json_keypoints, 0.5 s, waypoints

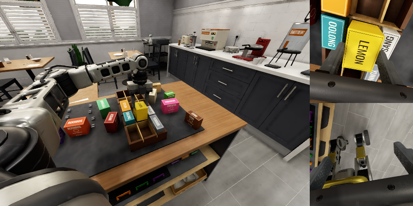R 291 -179 266, 0 0 -100, 0 -100 0, 110. L 439 376 137, -11 -1 -99, 85 -52 -9, 57. Base. Head 35 35. Camera 112 51 471, 66 47 -58, 58 -81 0
{"right": {"points": [290.7, -179.3, 386.0, 290.7, -114.1, 266.2, 290.6, -244.1, 265.9]}, "left": {"points": [452.2, 377.1, 256.6, 472.0, 355.9, 133.9, 406.3, 395.7, 140.7]}, "base": [0.0, 0.0, 0.000], "head": [0.618, 0.619]}

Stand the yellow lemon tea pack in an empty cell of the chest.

{"right": {"points": [290.7, -179.3, 386.0, 290.7, -114.0, 266.1, 290.6, -244.0, 265.8]}, "left": {"points": [437.6, 375.8, 236.2, 466.0, 355.9, 115.3, 401.7, 394.7, 117.2]}}
